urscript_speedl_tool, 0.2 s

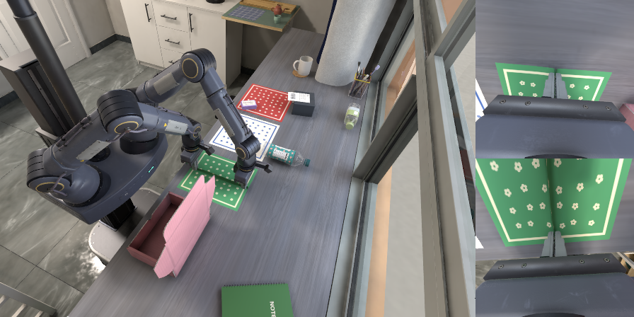R -153 874 718, 0 100 0, -40 0 -92, 2. L 58 874 626, 0 100 0, -40 0 -92, 2. Base. Camera 891, 3 75 66, 100 -4 0

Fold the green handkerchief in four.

speedl(in_tool([0.001, 0.056, -0.153, -0.02, -0.03, 0.00]), a=5) # right
rq_move(255) # right
speedl(in_tool([0.000, 0.057, -0.156, 0.00, 0.00, 0.00]), a=5) # left
rq_move(255) # left
set_base([0.000, 0.000, 0.00])
